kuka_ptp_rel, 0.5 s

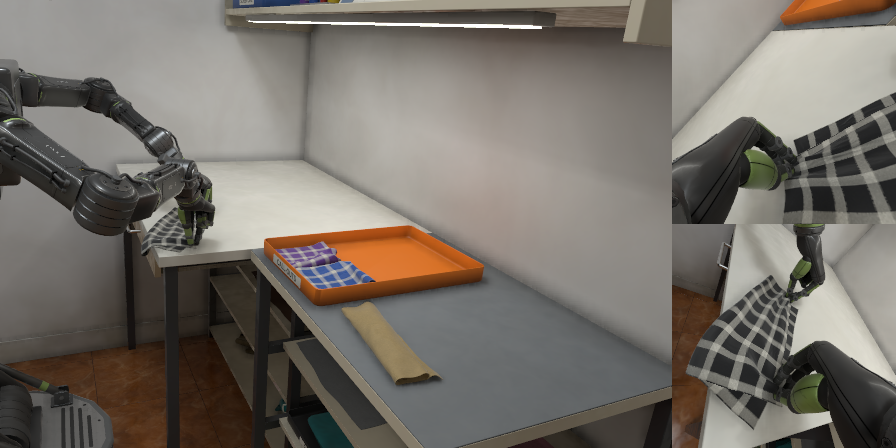R joints 57 44 -72 106 66 -53 -2, 459 -89 816, 2 0 -100, 50 87 1, 0, tips 14 40 125, 23 57 125, 4 52 127, -10 43 56, -22 42 51. L joints 83 43 -106 104 42 -52 70, 525 149 816, 2 0 -100, -98 21 -2, 0, tips 15 -41 125, 25 -51 126, 6 -47 123, -10 -42 56, -22 -41 51. Torso joints 385. Base. Camera 190 -1460 1318, 42 86 -30, 91 -42 7

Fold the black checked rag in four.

R: PTP_REL {A1 1.58, A2 0.05, A3 0.54, A4 1.75, A5 0.20, A6 -2.55, A7 1.89}
L: PTP_REL {A1 1.77, A2 0.66, A3 0.61, A4 1.78, A5 2.81, A6 -1.71, A7 -1.17}
L: GRIP(0.3)
L: SET_ring({ring_x 0.2, ring_y -0.9, ring_z -0.4})
